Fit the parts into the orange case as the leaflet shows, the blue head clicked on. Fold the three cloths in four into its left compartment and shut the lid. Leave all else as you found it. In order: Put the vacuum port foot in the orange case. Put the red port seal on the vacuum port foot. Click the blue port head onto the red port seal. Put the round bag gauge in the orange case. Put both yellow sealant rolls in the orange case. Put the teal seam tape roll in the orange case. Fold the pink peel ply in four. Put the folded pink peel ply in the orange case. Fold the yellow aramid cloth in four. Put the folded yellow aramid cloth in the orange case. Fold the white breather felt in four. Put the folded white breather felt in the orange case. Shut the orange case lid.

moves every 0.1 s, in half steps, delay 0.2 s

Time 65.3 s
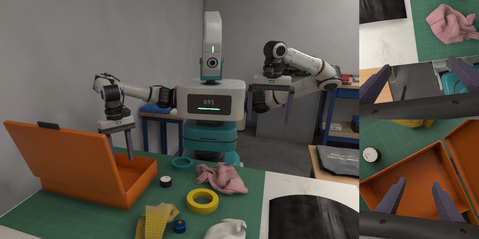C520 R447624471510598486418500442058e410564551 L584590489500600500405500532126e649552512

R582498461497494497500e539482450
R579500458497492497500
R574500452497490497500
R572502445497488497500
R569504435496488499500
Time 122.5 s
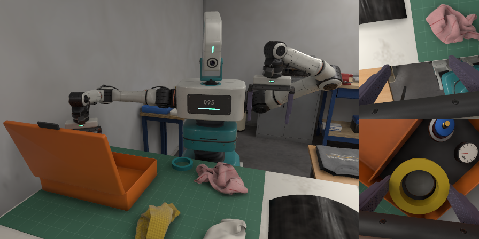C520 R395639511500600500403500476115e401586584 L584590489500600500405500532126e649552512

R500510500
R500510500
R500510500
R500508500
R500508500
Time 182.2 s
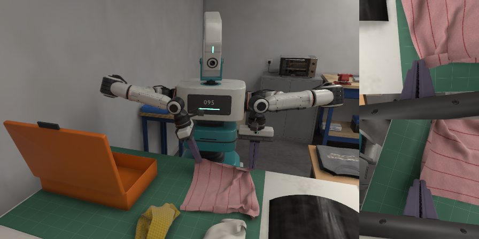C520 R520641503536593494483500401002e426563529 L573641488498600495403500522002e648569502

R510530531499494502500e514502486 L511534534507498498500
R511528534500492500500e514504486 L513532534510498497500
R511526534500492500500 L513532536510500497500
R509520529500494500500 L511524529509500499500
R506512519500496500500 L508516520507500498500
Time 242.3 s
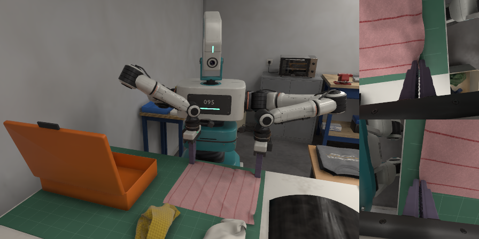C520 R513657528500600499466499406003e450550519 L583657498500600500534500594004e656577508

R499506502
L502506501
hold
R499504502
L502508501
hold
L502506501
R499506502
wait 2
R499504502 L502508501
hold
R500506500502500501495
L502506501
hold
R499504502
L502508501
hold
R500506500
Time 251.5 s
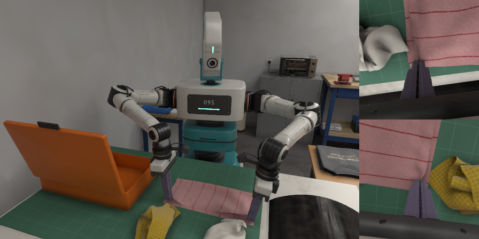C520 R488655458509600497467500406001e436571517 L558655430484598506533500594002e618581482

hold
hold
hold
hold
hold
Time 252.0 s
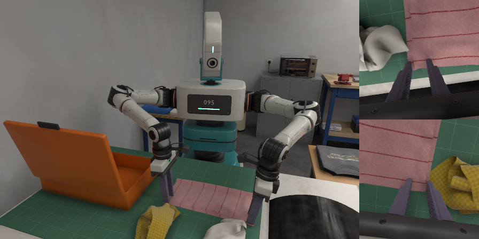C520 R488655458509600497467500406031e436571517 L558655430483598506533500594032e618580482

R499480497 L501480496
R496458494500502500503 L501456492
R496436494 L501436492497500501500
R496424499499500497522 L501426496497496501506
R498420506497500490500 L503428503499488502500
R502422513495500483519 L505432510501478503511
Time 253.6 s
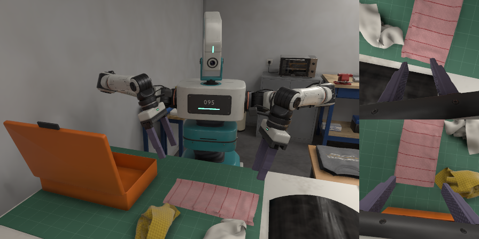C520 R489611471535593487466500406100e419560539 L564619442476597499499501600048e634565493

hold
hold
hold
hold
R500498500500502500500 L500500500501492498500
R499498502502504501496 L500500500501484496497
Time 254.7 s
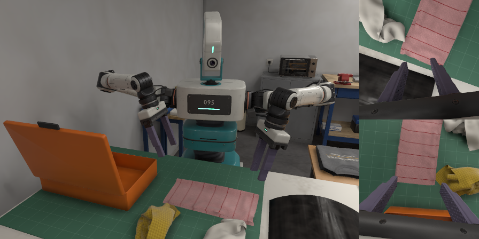C520 R488611472533594486461500408094e419559539 L564620442479598497483499598048e634564493

R481498519501510503500 L499518502503470492500
R478496520501510503500 L499520502502468494500
R476496521503510503495 L499524502502468494497
R476498521503512503500 L502528501504470495500
R473498522502512505500 L502528501504470495500
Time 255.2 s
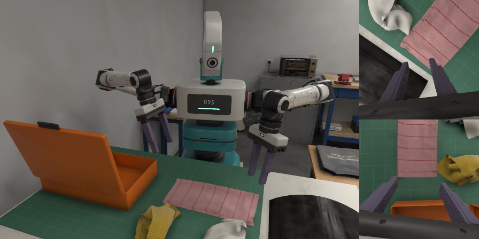C520 R483610477528595484451500413091e416558544 L563625443486599495455498589045e632562493

R470498525502510505500 L499530502502470494500
R471498528503510503495 L499530502502470494497
R469500527503510503500 L501530503505470493500
R469500527501512503496e486504533 L501532503505470493500
R467500529501512503500e487502536 L499534502502472494500
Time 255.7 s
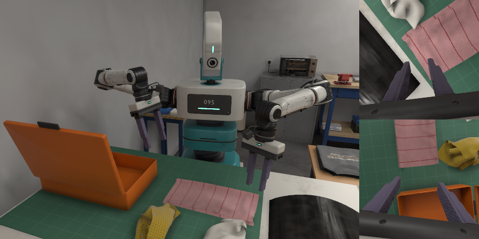C520 R475609484523596484442500418081e413559551 L564633443492600494430499572039e629562491

R466500530503512503493 L499534502501474496500
R461500533502514501500 L499540502503476497500
R455500537500516500493 L502546501505480498500e488510492
R449500543500514500500 L502550501504480499500
R446500545502514501497 L499552502503480499500
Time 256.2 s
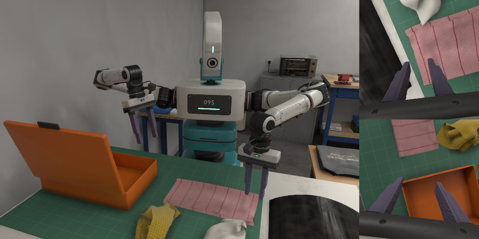C520 R466609492520596482433500426070e408562562 L564643444499600497414500551039e625564489

R456500535502512501500 L499544502503486499500
R471500524502508501500 L500530500501490498500
R485500512 L501514498
L500504500
R500500500
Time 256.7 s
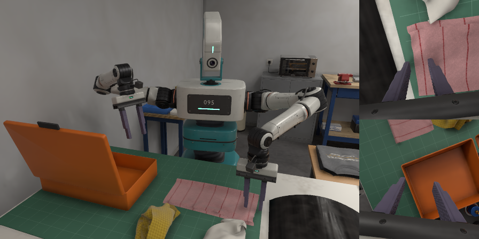C520 R454609502518596480424500435060e403571574 L564655444500600500407501537039e623568486

hold
hold
L500504500
L500506500502500501488
L500506500
L500502500500500500500
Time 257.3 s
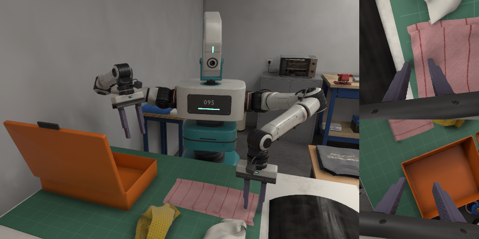C520 R453609502517597481424500435060e403571574 L564656444500600500407501537039e623569486

hold
L500502500500500500489
hold
L500502500500500500492
L500506500500500500492
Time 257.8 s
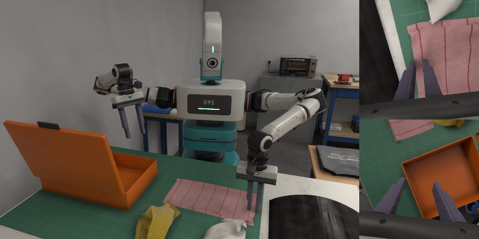C520 R453609502517597481424500435060e403571574 L564657444500600500407500537016e622569486

L499510502500500500495
hold
hold
hold
hold
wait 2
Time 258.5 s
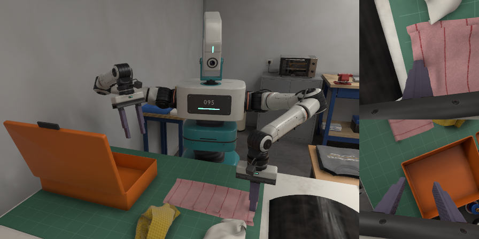C520 R453609502517597481424500435060e403571574 L563657444500600500407500537000e623569486

hold
L502500501
L499492502
L497478503
L495466502
L493464502
L493466502
L496474501
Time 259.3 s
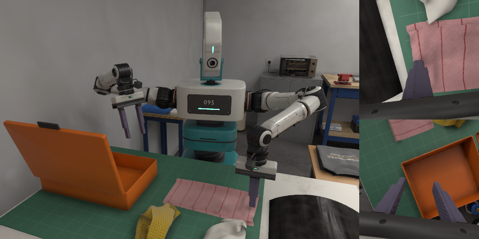C520 R453609502517597481424501435060e403571574 L563651445500600500407500537000e623568487

L497484501
L499492502
hold
hold
hold
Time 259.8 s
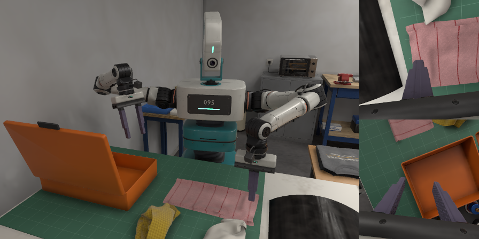C520 R453609502517597481424500435060e403571574 L562646445500600500407500537000e622565487

L496506499502500501515
L494514500502500501536
L493520502
L495526502
L497528501
L498528499
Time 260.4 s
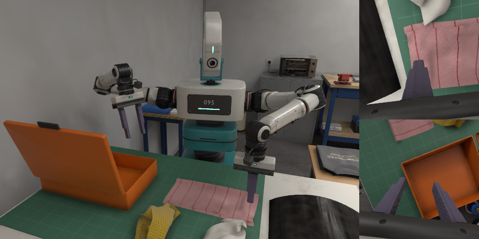C520 R453609502517597481424500435060e403571574 L561649445500600501407500537006e621566487

L498522499
L500516500
hold
hold
hold
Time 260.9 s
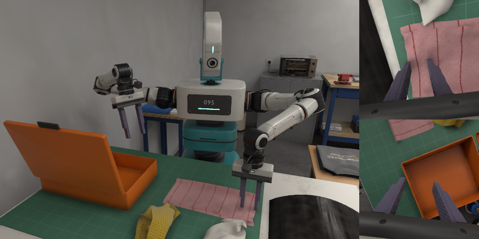C520 R453609502517597481424500435060e403571574 L560655445500600501407500537036e621569485

L500502500
L500504500
L500508500500500500495
L500508500
L500508500500500500494
L500510500
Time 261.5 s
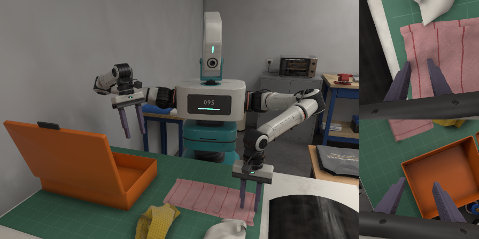C520 R453609502517597481424500435060e403571574 L560656445500600501407500537036e621570485

hold
hold
L502508501500500500495
hold
hold
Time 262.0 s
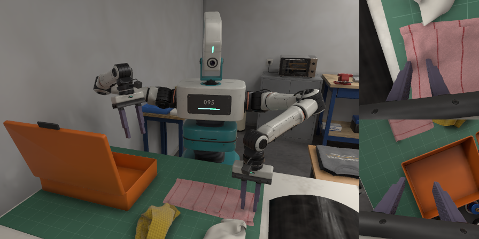C520 R453609502517597481424500435060e403571574 L560657445500600500407500537031e621570485

hold
L502508501503500499494
hold
hold
L501510503500500500500
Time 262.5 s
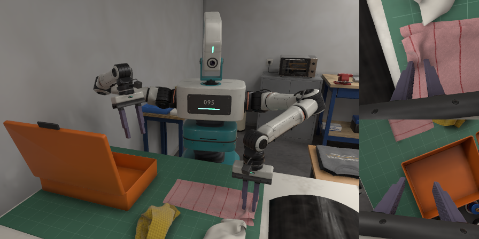C520 R453609502517597481424500435060e403571574 L560657445500600501407500537021e621570485

L501510503500500500494
hold
L502508501
hold
L502510501500500500494
hold
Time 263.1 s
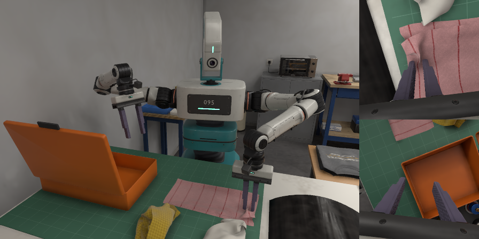C520 R453609502517597481424500435060e403571574 L560657445500600500407500537016e621570485

hold
hold
L500508500503500499494
L500510500503500499494
hold
hold
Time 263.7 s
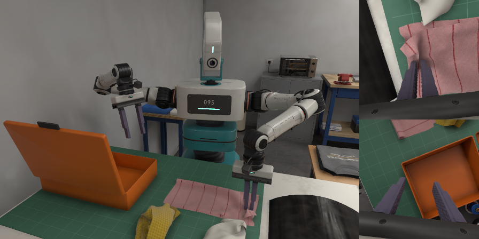C520 R453609502517597481424500435060e403571574 L560657445500600500407500537009e621570485

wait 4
L500502500
L499496502
L497486501
L497478501
L497476501498502499500
L497474501498502499495
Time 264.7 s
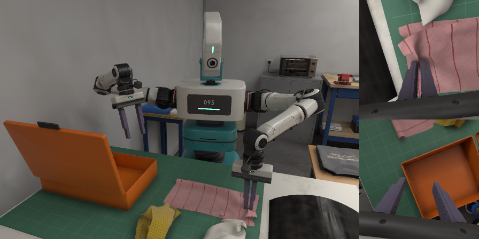C520 R453609502517597481424501435060e403571574 L560655445500600501407500537006e620569485

L497474501
L497476501
L497480501
L497486501
hold
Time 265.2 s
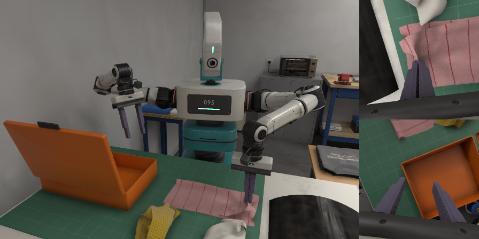C520 R453609502517597481424500435060e403571574 L559648446500600500407500537002e621566486

L500498500
hold
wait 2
L500508500
L497514501
L493520502
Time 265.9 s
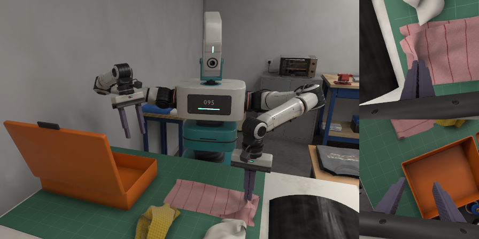C520 R453609502517597481424500435060e403571574 L559646446500600500407500537002e621565487

L490524503499498502500
L490526503
L493526502
L493520502
L495514502
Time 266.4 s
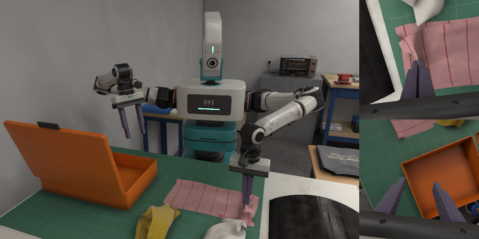C520 R453609502517597481424500435060e403571574 L557652446500600500407500536002e620568486

L497508501
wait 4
L500500500
hold
hold
hold
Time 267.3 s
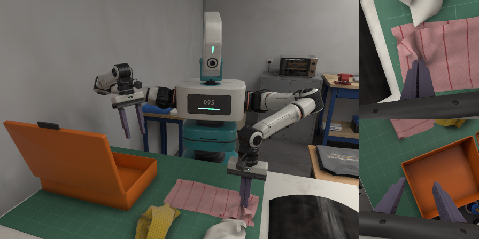C520 R453609502517597481424500435060e403571574 L556654447500600500407500537002e619569485

L500500500
hold
hold
hold
L500500500500500500518
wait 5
L501496498
L501490498
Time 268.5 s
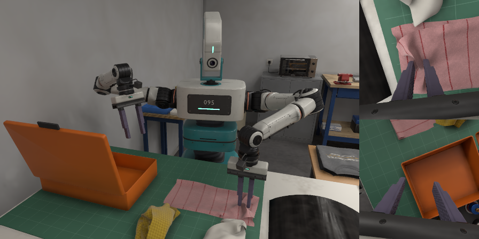C520 R453609502517597481424500435060e403571574 L556654447500600500407500537020e619569485

L503478497
L505468498501500498507
L507466498
L508466496500500500519
L510466495
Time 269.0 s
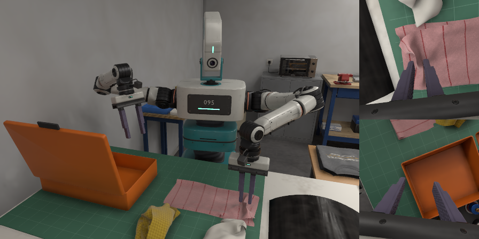C520 R453609502517597481424500435060e403571574 L557649446500600500407500537020e619567486

L512468496502500501524
L510476497
L510484497
L505492498
hold
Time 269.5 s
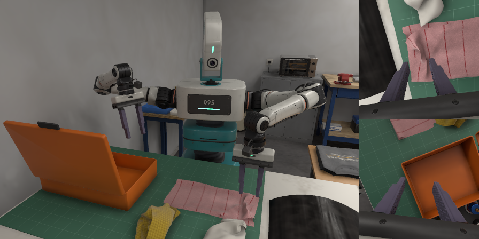C520 R453609502517597481424501435060e403571574 L560641445500600500407499537044e621564487

hold
hold
hold
L499510502
L499518502
L497526501498500499500
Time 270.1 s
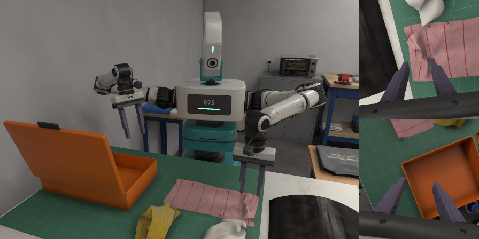C520 R453609502517597481424500435060e403571574 L560640445500600500407500536044e622564488

L497532501
L497536501
L497536501500502500500
L497534501
L497534501
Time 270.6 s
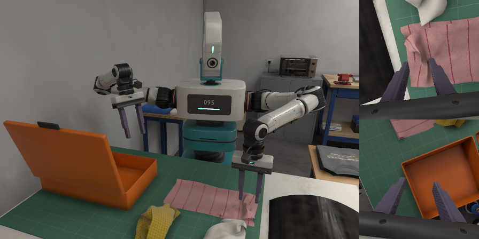C520 R453609502517597481424500435060e403571574 L560648445500600500407500537044e621567486

L498528499
L499518497
L500508500
hold
hold
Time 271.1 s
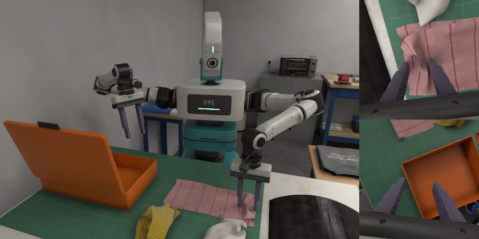C520 R453609502517597481424500435060e403571574 L559656445500600500407500537044e620570485

hold
L500502500
L500506500
L500506500500500500493
hold
hold
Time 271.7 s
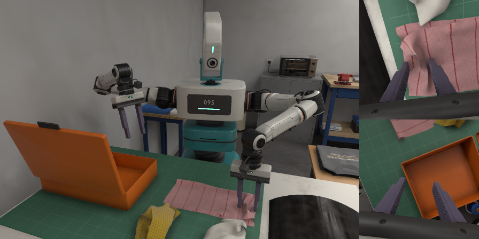C520 R453609502517597481424500435060e403571574 L559656446500600500407500537044e621571485

L500502500
L500506500500500500495
L500508500
L503510499
hold
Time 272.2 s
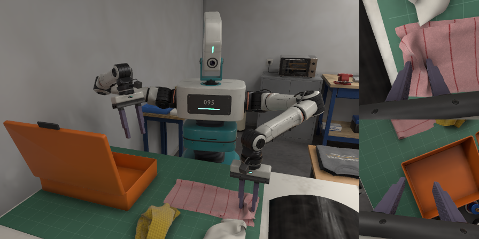C520 R453609502517597481424500435060e403571574 L559657446500600500407500537032e620571485

L503510499501500498495
hold
hold
hold
L504510499499498497494
hold
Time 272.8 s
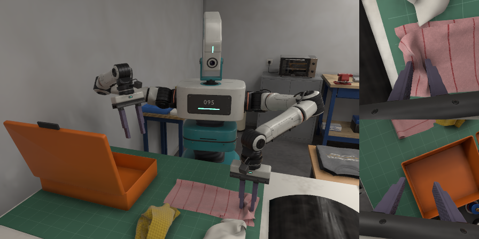C520 R453609503517597481424500435060e403571574 L559657446500600500407500538027e620571485

hold
hold
L504510499501500498495
hold
hold
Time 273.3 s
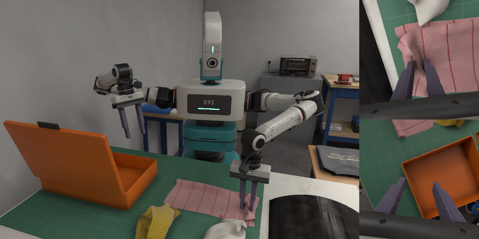C520 R453609502517597481424500435060e403571574 L558657446500600499407500537022e620571485

hold
L505510498501500498494
hold
hold
L506512500499500497500
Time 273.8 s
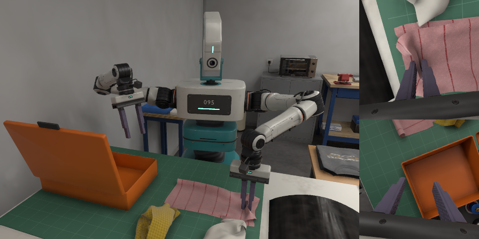C520 R453609503517597481424500435060e403571574 L558657446499600500407500537012e620571485

L506512500499500497494
L507512498501500498494
hold
hold
hold
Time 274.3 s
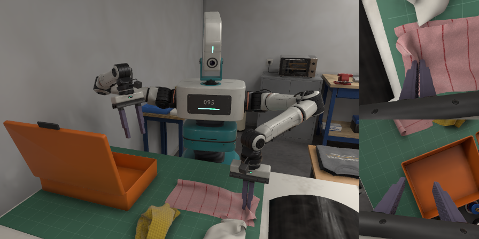C520 R453609503517597481424500435060e403571574 L558657446499600500407500537004e620571485

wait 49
L504504499
L504496499
L502486501499500497495
L497476501
L497472501
L497472501
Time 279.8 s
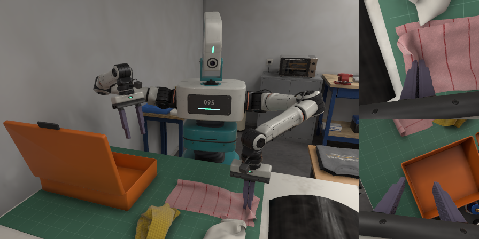C520 R453609502517597481424501435060e403571574 L559655446500600500407500537002e621570485

L497472501
L497474501
L497480501501500498500
L498486499
hold
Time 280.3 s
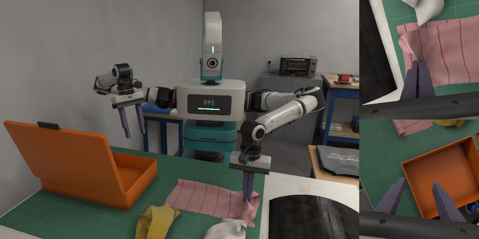C520 R453609502517597481424500435060e403571574 L558648446501600499407501537002e620567486

hold
hold
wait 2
L492504504
L485508507
L478512507501500503500
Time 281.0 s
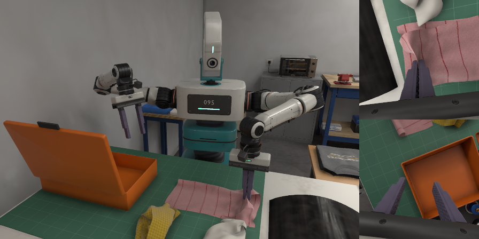C520 R453609502517597481424500435060e403571574 L558646446502600500407502537002e620566486

L476518507
L481522506
L483522505
L489524502499500502500
L494524500
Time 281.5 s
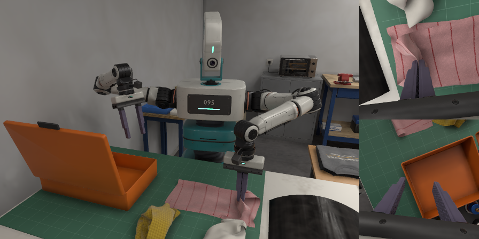C520 R453609502517597481424500435060e403571574 L553650448501600500407500537002e616568484

L498522499
L498516499
hold
L500502500
hold
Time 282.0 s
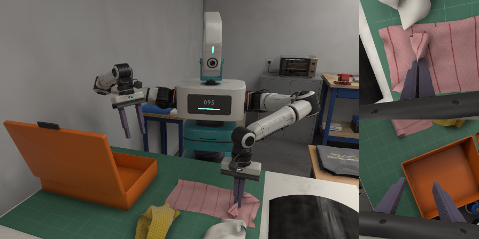C520 R453609502517597481424500435060e403571574 L551656448500600500407500537002e615571483

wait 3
L500504500
L503504499500500500510
L508502496
L510500497500500500515
L510500497
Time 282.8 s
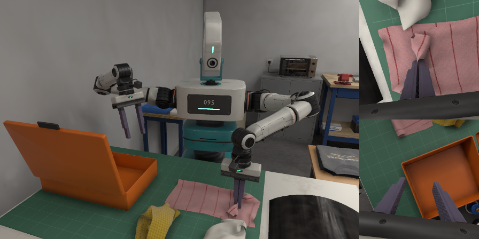C520 R453609502517597481424501435060e403571574 L551656448500600500407500537004e615571483

L507502498500500500505
L505504498
L504506499500500500505
L507508498
L507508498500500500505
